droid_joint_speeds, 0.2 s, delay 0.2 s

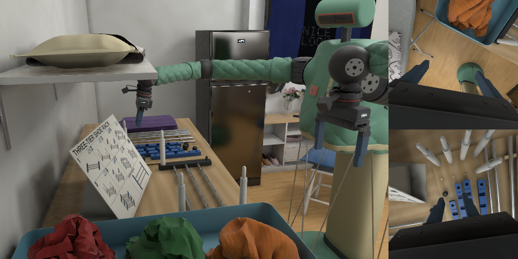R joints 88 44 -86 89 -102 82 -131, 919 -265 188, 24 -1 -97, -5 -100 0, 42. L joints 14 110 -12 123 108 -81 34, 529 562 305, 0 0 -100, 13 -99 0, 110. Torso joints 624. Base. Camera 1061 1151 590, -27 -92 -30, -96 28 -1

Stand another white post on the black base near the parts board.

[-0.02, 0.15, 0.03, -0.15, 0.04, -0.04, -0.31, 0.61, 0.00, 0.00, -0.01, 0.00, 0.00, 0.00, 0.00, 0.00, 0.000, 0.000, 0.000, 0.00]
